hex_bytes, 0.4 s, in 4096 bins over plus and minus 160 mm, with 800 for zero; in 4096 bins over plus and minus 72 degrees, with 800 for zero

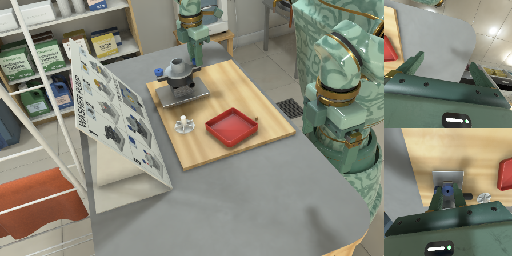R -48 534 933, 0 100 0, 52 0 -85, 25. L 208 490 473, 0 100 0, 31 0 -95, 110. Base. Camera 658, -8 66 75, 99 11 0

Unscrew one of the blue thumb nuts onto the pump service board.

7FE8047FF7F98097D3FF0800800800800800800000800800800
